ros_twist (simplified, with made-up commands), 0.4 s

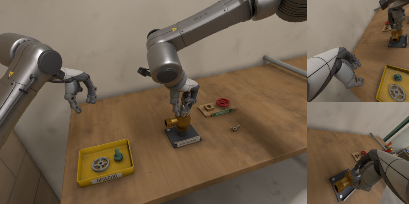R 537 43 128, 1 1 -100, 52 -85 0, 42, tips 14 22 134, 26 80 135, 7 81 135, -11 45 61. L 595 352 191, 0 0 -100, -78 63 0, 39, tips 14 -23 134, 25 -78 135, 7 -79 135, -11 -44 71. Base. Camera 56 262 510, 81 -20 -55, -29 -96 -7

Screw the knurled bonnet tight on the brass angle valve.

right_twist: {linear: {x: -0.002, y: -0.002, z: -0.001}, angular: {x: 0.01, y: 0.01, z: -2.23}}
right_gripper: {position: 0.027}
right_thumb: {thumb_x: -0.001, thumb_y: -0.006, thumb_z: 0.000}
right_index: {index_x: 0.002, index_y: 0.003, index_z: 0.000}
right_middle: {middle_x: 0.000, middle_y: 0.005, middle_z: 0.002}
right_ring: {ring_x: 0.000, ring_y: 0.004, ring_z: -0.002}
left_twist: {linear: {x: 0.000, y: -0.001, z: 0.000}, angular: {x: 0.00, y: 0.00, z: 0.00}}
left_gripper: {position: 0.039}
left_thumb: {thumb_x: 0.000, thumb_y: 0.000, thumb_z: 0.000}
left_index: {index_x: 0.000, index_y: 0.000, index_z: 0.000}
left_middle: {middle_x: 0.000, middle_y: 0.000, middle_z: 0.000}
left_ring: {ring_x: 0.000, ring_y: 0.000, ring_z: 0.000}
cmd_vel: {linear: {x: 0.000, y: 0.000}, angular: {z: 0.000}}
